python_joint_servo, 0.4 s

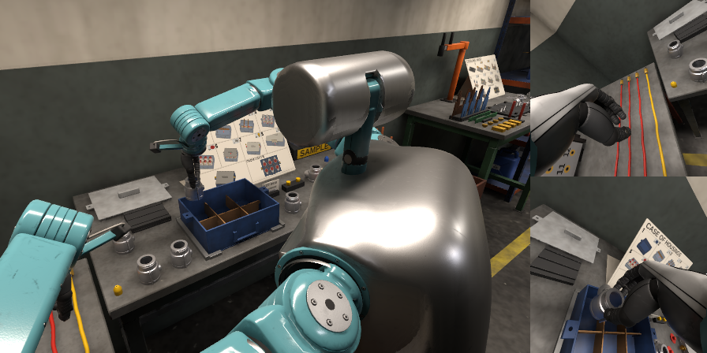R joints 124 23 -108 96 80 -101 123, 552 -161 1027, 1 0 -100, 58 -82 0, 35, tips 15 22 124, 21 73 125, 3 71 125. L joints 130 74 -105 129 74 -74 57, 472 299 1034, 1 0 -100, -100 0 -1, 15, tips 15 -31 124, 21 -62 125, 4 -62 125. Torso joints 249. Base. Camera 15 480 1463, 39 -80 -47, -90 -44 0
right.servo_j([2.171, 0.394, -1.878, 1.682, 1.400, -1.760, 2.146])
right.gripper.move(0.035)
right.move_thumb(0.015, 0.022, 0.124)
right.move_index(0.021, 0.073, 0.125)
right.move_middle(0.003, 0.071, 0.125)
left.servo_j([2.267, 1.293, -1.837, 2.246, 1.290, -1.289, 0.994])
left.gripper.move(0.015)
left.move_thumb(0.015, -0.031, 0.124)
left.move_index(0.021, -0.062, 0.125)
left.move_middle(0.004, -0.062, 0.125)
torso.move(0.249)
base.move(0.000, 0.000, 0.000)

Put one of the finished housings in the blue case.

right.servo_j([2.151, 0.418, -1.888, 1.716, 1.382, -1.753, 2.163])
right.gripper.move(0.020)
right.move_thumb(0.017, 0.044, 0.118)
right.move_index(0.020, 0.056, 0.121)
right.move_middle(0.004, 0.064, 0.123)
left.servo_j([2.267, 1.292, -1.837, 2.247, 1.288, -1.290, 0.995])
left.gripper.move(0.016)
left.move_index(0.021, -0.061, 0.125)
left.move_middle(0.004, -0.061, 0.125)
